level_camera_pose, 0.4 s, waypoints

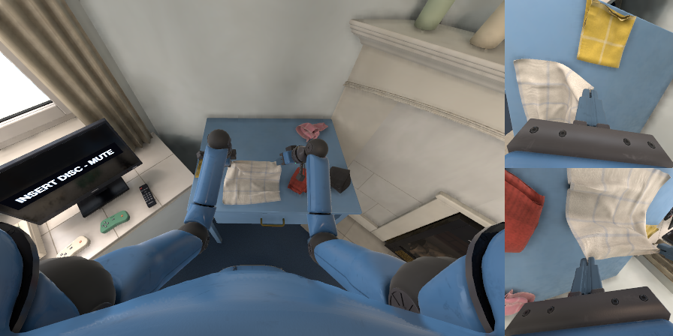R 123 682 490, -45 82 35, -87 -32 -37, 2. L -111 682 486, 0 96 28, 0 -28 96, 2. Base. Head 0 56. Camera 987, 0 83 56, 100 0 0
R531670372455582535413468463002 L472670372500596528500472596002 B500500500 E500500

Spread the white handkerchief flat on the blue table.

R531678381459585532410466473000 L472678379500597523500477597000
